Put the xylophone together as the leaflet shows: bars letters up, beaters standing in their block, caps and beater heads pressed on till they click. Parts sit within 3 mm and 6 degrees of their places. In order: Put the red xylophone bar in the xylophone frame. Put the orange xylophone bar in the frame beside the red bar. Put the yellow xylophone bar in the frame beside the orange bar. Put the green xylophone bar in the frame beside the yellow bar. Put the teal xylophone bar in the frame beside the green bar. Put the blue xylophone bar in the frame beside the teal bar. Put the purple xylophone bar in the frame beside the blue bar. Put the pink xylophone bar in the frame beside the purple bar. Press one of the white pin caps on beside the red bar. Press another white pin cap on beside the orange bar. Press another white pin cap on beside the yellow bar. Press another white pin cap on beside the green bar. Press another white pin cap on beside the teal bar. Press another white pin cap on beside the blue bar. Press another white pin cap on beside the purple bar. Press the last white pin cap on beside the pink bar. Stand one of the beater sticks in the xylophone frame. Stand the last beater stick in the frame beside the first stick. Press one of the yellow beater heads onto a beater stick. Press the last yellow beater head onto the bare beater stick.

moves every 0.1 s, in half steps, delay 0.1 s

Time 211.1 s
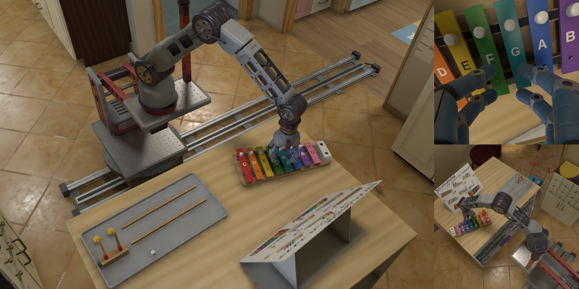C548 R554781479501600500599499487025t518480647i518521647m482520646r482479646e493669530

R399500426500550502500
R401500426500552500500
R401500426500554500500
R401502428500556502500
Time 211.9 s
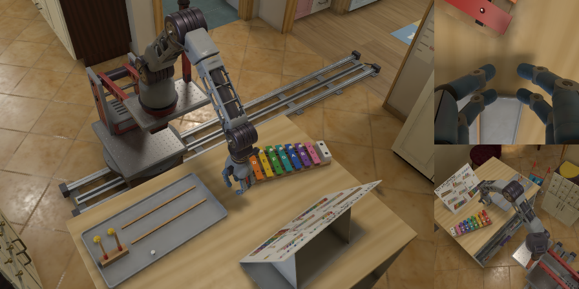C548 R511781446501600500555500417025t518480647i518521647m482520646r482479646e472666516

R399500428500558502500
R399500428500558502500
R401500426500556500500
R401500426500554500500
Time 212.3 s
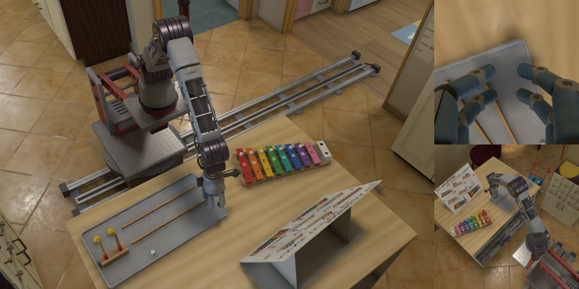C548 R492781432501600500520500402025t518480647i518521647m482520646r482479646e462669508

R401500428500552500500
R401500428500550502500
R401502428500546502500
R401502426498544500500
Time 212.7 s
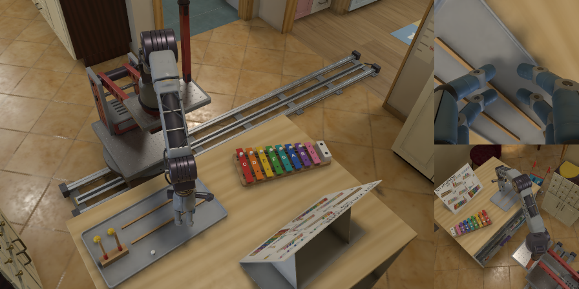C548 R470781417500600501483501402025t518480647i518521647m482520646r482479646e453675498

R401502428498540500500
R405508430500532502500
R419516440500524502500
R441524458500514500500
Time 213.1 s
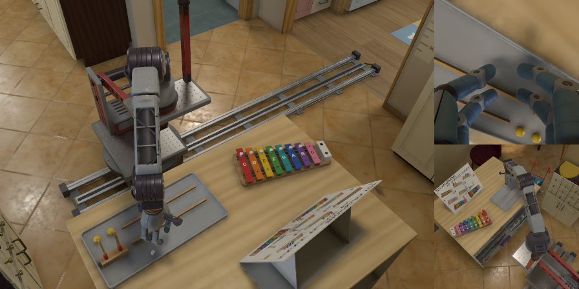C548 R448784401500600501457501410025t518480647i518521647m482520646r482479646e443685489

R465522475498506500500
R486512488
hold
hold
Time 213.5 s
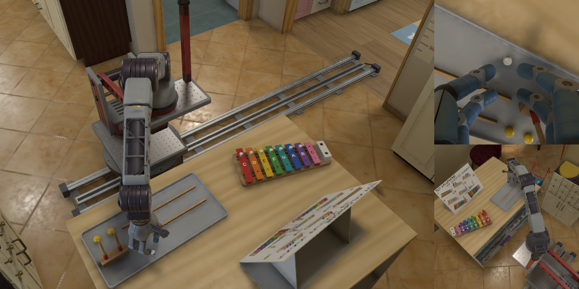C548 R445786398500600500456500410025t518480647i518521647m482520646r482479646e441689486

hold
R500510500
R498520500t500505499i500492498m500492498r500507498
R498528500t500501500i500499500m500499500r500501500
R498528500t500503499i500496499m500496499r500504499
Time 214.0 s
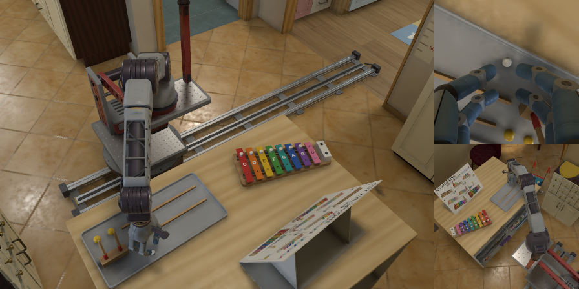C548 R445790398500600500456500410019t518482646i518517646m482517646r482483646e441690485

R498530500t500509497i500488496m500488496r500512496
R498526500500502500500t500500501i500501501m500501501r500499501
R500522500r500496502
R500518500t500495502
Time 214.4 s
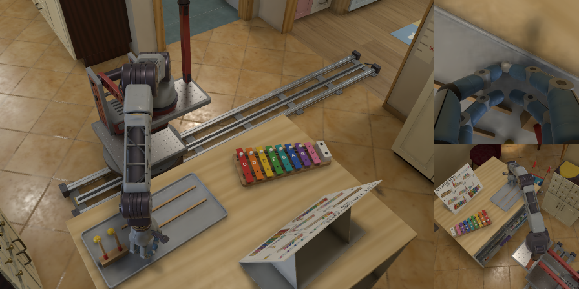C548 R445795398500600500455500411015t518484646i518515646m482515646r482485646e441692484

R500512500
hold
hold
Rt500504500i500496500m500497500r500503500
Rt500505500i500495500m500495500r500504500
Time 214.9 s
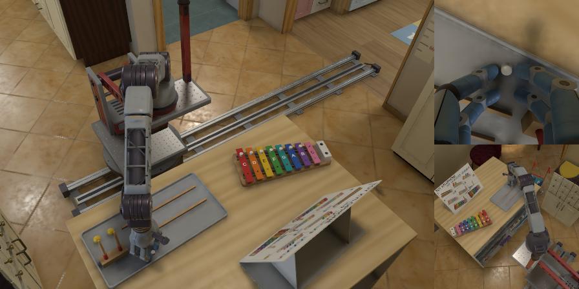C548 R445796398500600500455500411018t518483647i518517647m482517647r482483646e441693483

Rt500506500i500495500
Rt500505500i500495500m500495500r500505500
Rt500501500i500499500m500495500r500504500
Rt500500499m500495500r500505500
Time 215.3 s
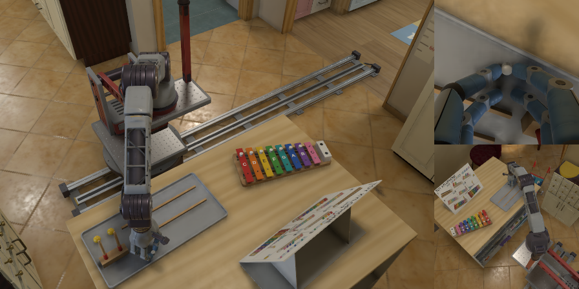C548 R445796398500600500455500411011t518487647i518514647m482510647r482489646e441693483

Rm500495500r500505500
Rm500495500r500505500
Rr500505500
Rt500505498i500492497m500494497r500505497
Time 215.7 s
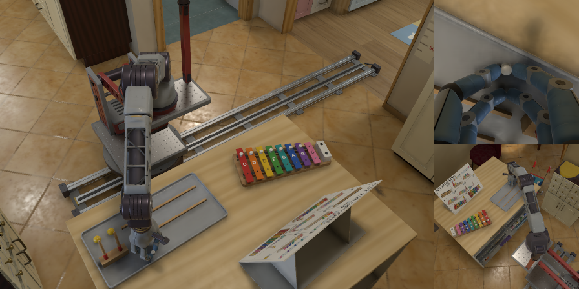C548 R445796398500600500455500411012t518486647i518514647m482507647r482493647e441693483

R500504500t500514494i500480491m500483490r500517491
Rt500521490i500470484m500472483r500527483
R504482503500498500500t500522489i500469482m500471481r500529482
R511448508500494500500t500519491i500472486m500475485r500525485
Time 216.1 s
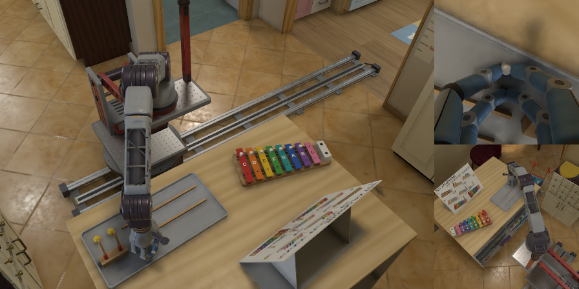C548 R445794399500600500456500410007t518489646i518512646m482504645r482494645e441692484

R532424520500488500500t500512495i500482492m500484492r500516492
R559424540500478500500t500509496i500486494m500488494r500512494
R583440556500470500500
R594462565502466500500
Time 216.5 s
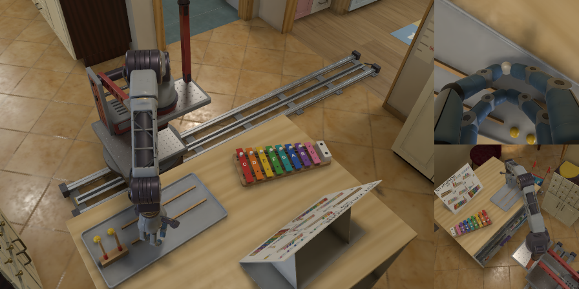C548 R459779408500600499473500404008t518488646i518512646m482505646r482494646e446680493

R601482570502462500500
R603494573500458500500
R603498573500456500500
R603500571502454500500t500511495i500484493m500486493r500514493
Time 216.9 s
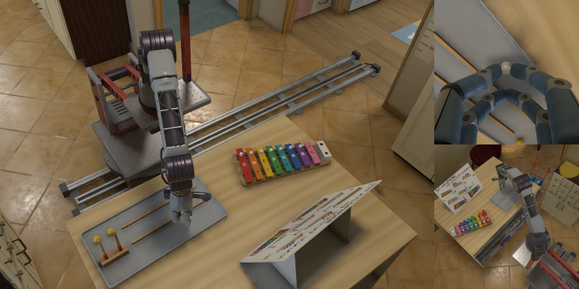C548 R481778424500600499505499400008t518488646i518512646m482505646r482494646e457671503

R603500571502452500500t500510496i500486494m500487494r500513494
R603500571500448500500
R603498573500446498500
R603500573502446498500
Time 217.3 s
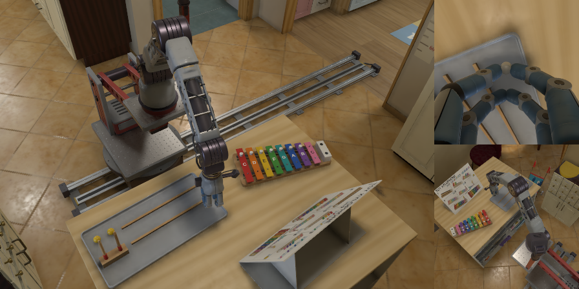C548 R504778440500600500543500410008t518488646i518512646m482505646r482494646e467667512

R603500571500446500500
R603500571500446500500
R603500573500446498500
R603500573502446498500t500511495i500484493m500485492r500514493
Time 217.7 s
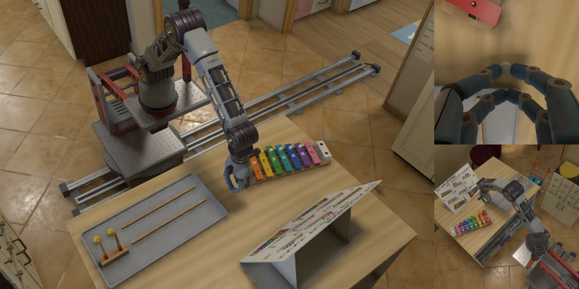C548 R526778455500600500576500435008t518488646i518512646m482505646r482494646e476666519

R603500571500446500500t500510495i500486494m500487493r500513493
R603502571500448500500r500513494
R603500573500450500500
R603500573500450498500t500510496
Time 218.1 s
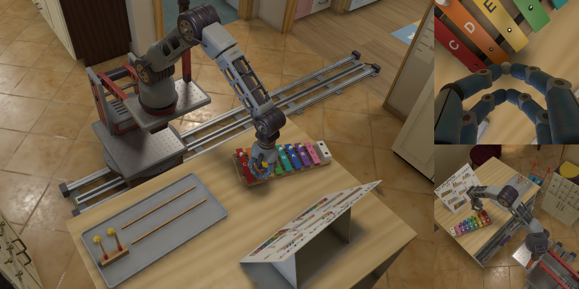C548 R546778469499600499593500464008t518488646i518512646m482505646r482494646e487668526

R601500572502452498500
R601500570502456500500
R603500571500458500500
R603500573500460498500
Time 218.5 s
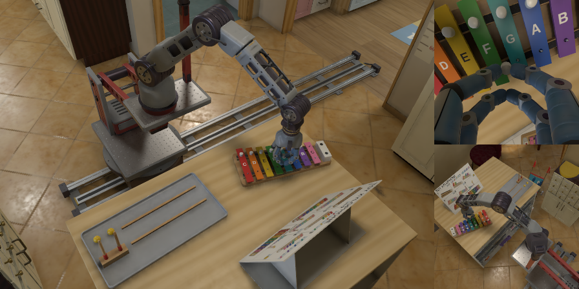C548 R568778484499600500600501498008t518488646i518512646m482505646r482494646e499673532

R601502570500466498500
R598504568500470498500
R585510560500478500500
R564516545500486500500
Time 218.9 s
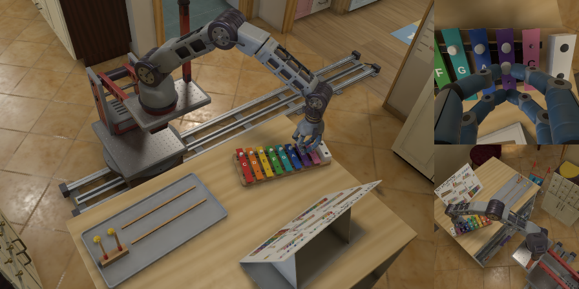C548 R589779499499600500598501521008t518488646i518512646m482505646r482494646e511681538

R539516528
R517508510500498498500
hold
hold
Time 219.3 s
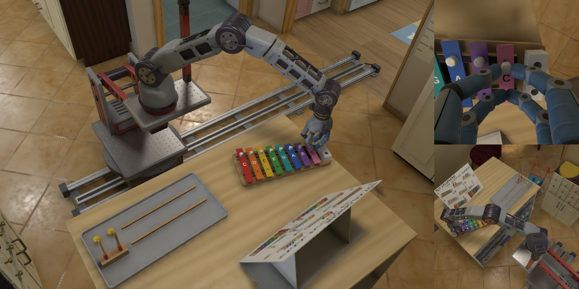C548 R594781503500600500597500524008t518488646i518512646m482505646r482494646e514684539

R498500500
R498502500
R500508498
R500516498
R500520498
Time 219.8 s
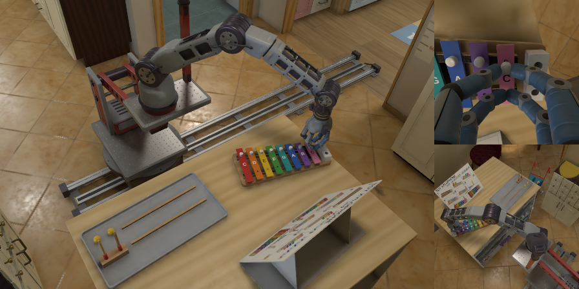C548 R594782502500600500597500524008t518488646i518512646m482505646r482494646e514684539

R500520500
R500518500
R500512500
hold
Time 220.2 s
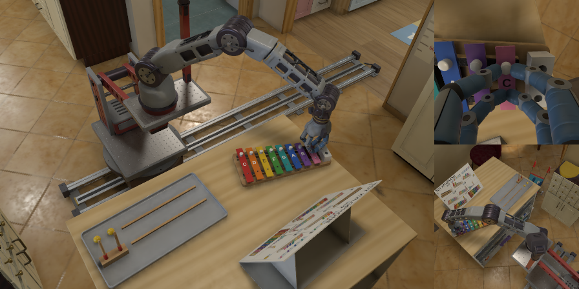C548 R594786502500600500597500524008t518488646i518512646m482505646r482494646e515686539

hold
hold
Rt500512494i500484493m500485492r500515492
Rr500516492
R500504500
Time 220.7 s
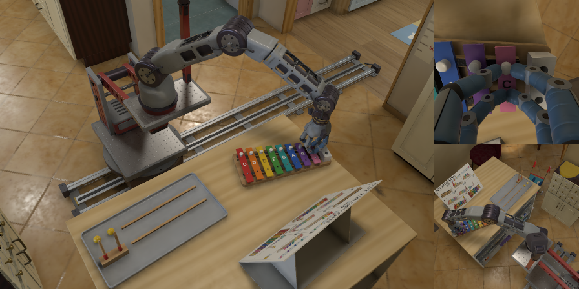C548 R594786502500600500597500524008t518488646i518512646m482505645r482494646e515686539

R500508500t500512495i500483493
R500512500
R500512500
R500514500t500515494i500479491m500481490r500519490
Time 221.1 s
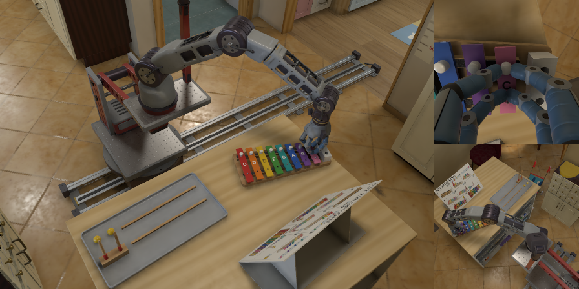C548 R594787502500600500597500524008t518488646i518512646m482505645r482494646e516686538

R498516500t500517492i500476488m500477487r500523487
Rt500520490i500473485m500474484r500526484
Rt500522489i500469483m500471481r500529482
R500508500t500524487i500466480m500468478r500532478
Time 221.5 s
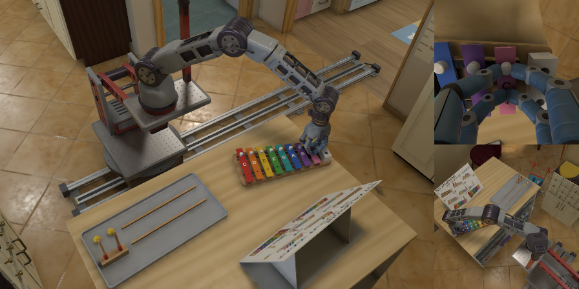C548 R594788502500600500597499524007t518489645i518512646m482504645r482494645e516687538

R500502502t500525486i500465479m500467477r500533477
R500498502
R500498500
R500498500
Rt500522488i500468481m500470480r500530480
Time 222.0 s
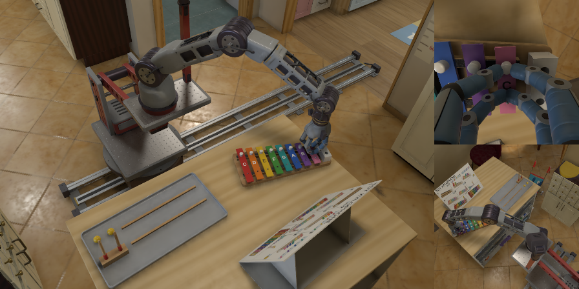C548 R594787502500600500597500524007t518489646i518512646m482504645r482494645e516686538

Rt500515493i500476488m500478487r500522488
Rt500510496i500483493m500485493r500515493
Rt500508497i500487495m500489495r500512495
Rt500503498i500495498m500496498r500504498
Rt500501500i500500499m500500499r500500499
Rt500500499
Ri500500499m500500499r500500499
Rt500500499
Rt500498500i500502500m500502500r500498500
Rt500493500i500507500m500508500r500492500
Rt500491501i500508501m500513501r500489501
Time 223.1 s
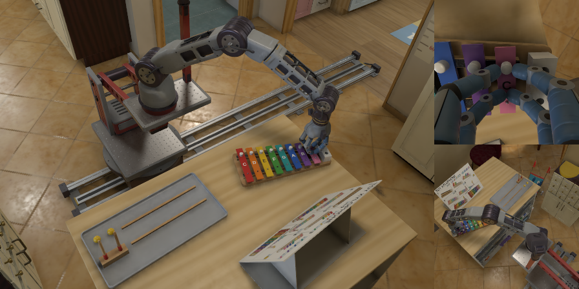C548 R594787502500600500597500524014t518485646i518515646m482507645r482491645e516686538

Rt500494500i500505500r500490501
Rt500499500i500501500
Rt500501500m500503500
R498494500
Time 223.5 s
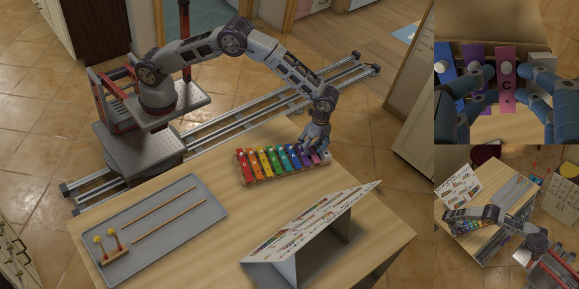C548 R594787502500600500597500524026t518479646i518521646m482519646r482480646e516686538

R489466494500504500500m500501500
R474436486500508500500
R453416473500518500500
R436414463500530500500
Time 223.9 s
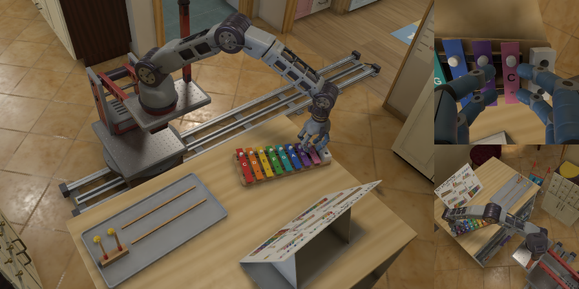C548 R589776499500600500599500517025t518479646i518521646m482520646r482480646e509679539

R425416455500538500500
R418426450502542502500
R411442445502546502500
R403458442500550500500
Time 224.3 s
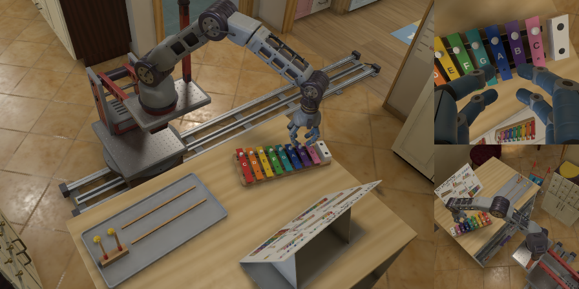C548 R573761490500600500599500490025t518479646i518521646m482520646r482480646e495667537

R397474439500552500500
R395486439500554502500
R395496439500558502500
R396498437500560500500
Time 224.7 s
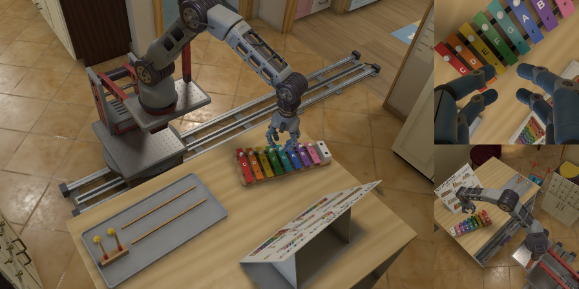C548 R551756477500600500587500451025t518479646i518521646m482520646r482480646e482660534

R396500437500562500500
R395500439500564500500
R396500437500566500500
R394500437502566502500
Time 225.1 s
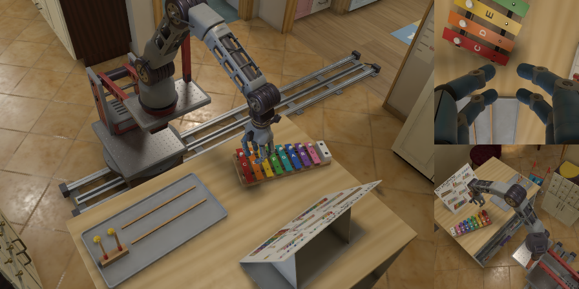C548 R528756463501600500555499417025t518479646i518521646m482520646r482480646e471657531

R393500439502566502500
R395500439500566502500
R396500437500566500500
R396502437500566500500
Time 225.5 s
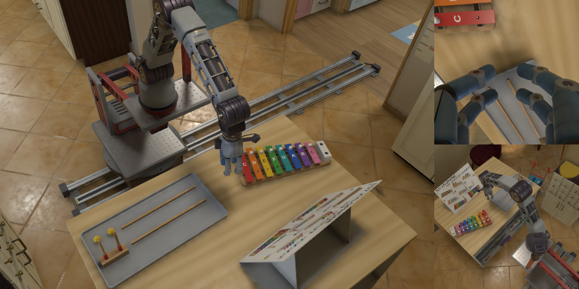C548 R503756448501600500501500400025t518479646i518521646m482520646r482480646e462657525

R394500437500564502500
R393500439500564502500
R396500437500562500500
R396500437500560500500
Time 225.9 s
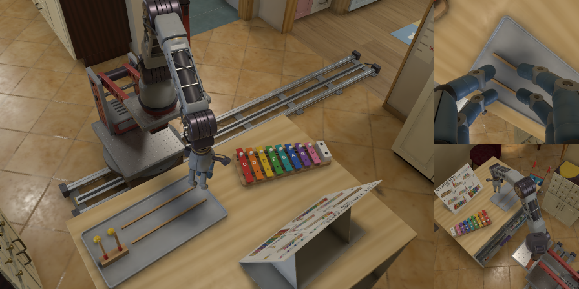C548 R482756436501600500460501409025t518479646i518521646m482520646r482480646e454659519

R395500439500558502500
R393500439500556502500
R393500439500552502500
R396502437498550500500
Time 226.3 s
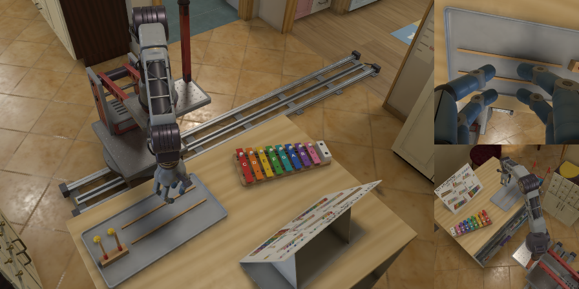C548 R459756423500600501425501434025t518479646i518521646m482520646r482480646e445664510

R396500437498546500500
R395502439500542502500
R399504442500538502500
R407506445500532500500
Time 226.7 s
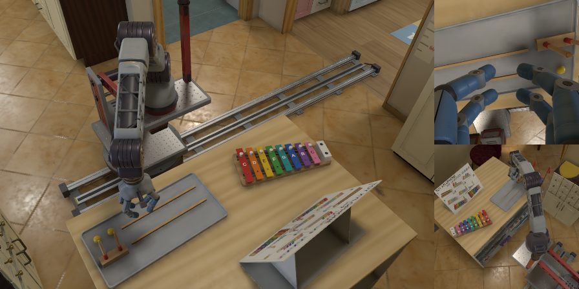C548 R437756409500600500407500463025t518479646i518521646m482520646r482480646e435672500

R425512455500520500500
R448518471500510502500
R474512484
R491504495
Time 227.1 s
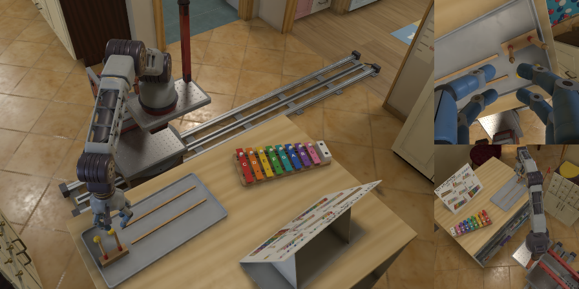C548 R422759401500600501403500476025t518479646i518521646m482520646r482480646e430680493

R500500500498500500500
hold
hold
hold
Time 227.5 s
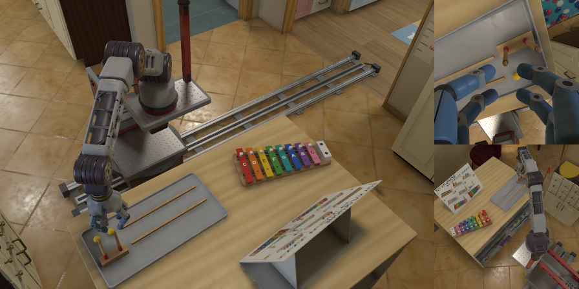C548 R422759401500600500403500476025t518479646i518521646m482520646r482480646e430679493

R500500500
R500506500t500502500i500497500m500498500r500502500
R500514500t500505499i500492498m500492498r500508498
R502522500t500500501i500499500m500499500r500501500
R502528500t500501500i500498500m500498500r500503500
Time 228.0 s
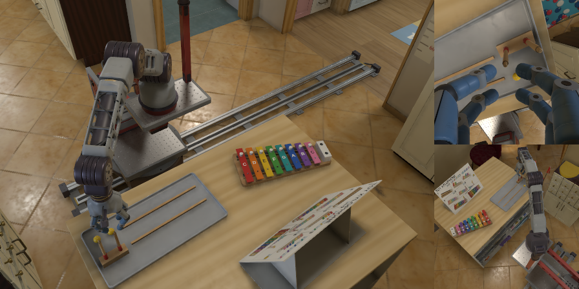C548 R422761401500600500403500476018t518482646i518516646m482516645r482484646e430680493

R500528500t500500501i500502501m500502501r500498501
R500528500
R500524500
R500522500
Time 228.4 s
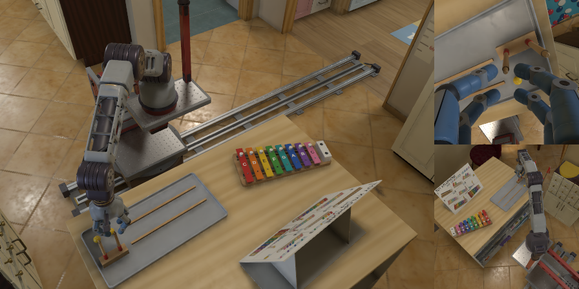C548 R422768401500600500403500476019t518482647i518517646m482517646r482483646e430681492

R500514500
R500508500
hold
hold
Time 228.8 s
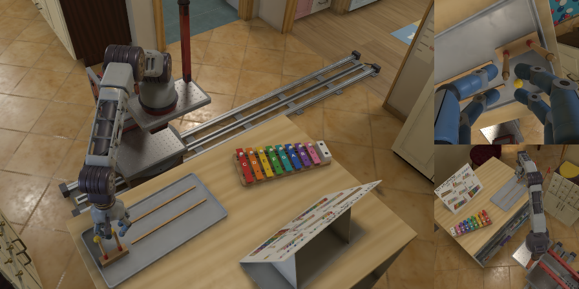C548 R422770401500600500403500476020t518482647i518518646m482517646r482483646e430681491

hold
Rt500504499i500497500m500497500r500503500
Rt500506499i500496500m500496500r500505500
Rt500505500i500496500m500496500
Rt500504500i500495500m500496500r500505500
